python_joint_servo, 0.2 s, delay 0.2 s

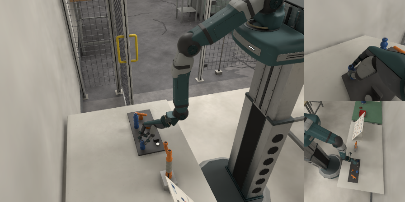R joints 3 113 71 -62 62, 574 9 816, 56 50 -66, 67 -74 0, 6, tips 15 31 124, 15 61 125, 6 43 74. Torso joints 980. Camera 707 887 1740, -16 -78 -60, -98 22 -2
arm.servo_j([0.055, 1.966, 1.235, -1.076, 1.085])
arm.gripper.move(0.006)
arm.move_thumb(0.015, 0.031, 0.124)
arm.move_index(0.015, 0.061, 0.125)
arm.move_middle(0.006, 0.043, 0.074)
torso.move(0.980)

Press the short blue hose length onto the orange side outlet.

arm.servo_j([0.055, 1.962, 1.240, -1.078, 1.086])
arm.gripper.move(0.000)
arm.move_thumb(0.016, 0.043, 0.121)
arm.move_index(0.017, 0.050, 0.122)
arm.move_middle(0.006, 0.043, 0.071)
